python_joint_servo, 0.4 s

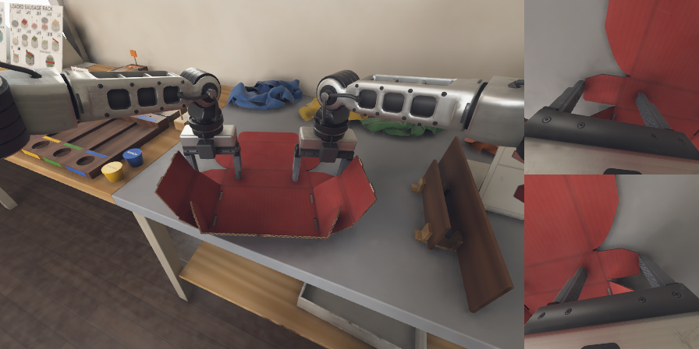R joints 93 21 -103 67 -81 79 -134, 548 -114 14, 1 3 -100, -1 -100 -3, 93. L joints 95 22 -106 67 -79 77 -137, 550 128 14, 1 -3 -100, 0 -100 3, 93. Torso joints 302. Base. Head 2 41. Camera 122 3 384, 76 3 -65, 4 -100 0
right.servo_j([1.631, 0.360, -1.805, 1.176, -1.420, 1.374, -2.336])
right.gripper.move(0.093)
left.servo_j([1.655, 0.383, -1.850, 1.175, -1.382, 1.352, -2.386])
left.gripper.move(0.093)
torso.move(0.302)
base.move(0.000, 0.000, 0.000)
head.move(0.036, 0.715)

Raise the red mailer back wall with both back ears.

right.servo_j([1.638, 0.314, -1.828, 1.146, -1.436, 1.406, -2.321])
right.gripper.move(0.090)
left.servo_j([1.663, 0.323, -1.881, 1.138, -1.404, 1.395, -2.362])
left.gripper.move(0.089)
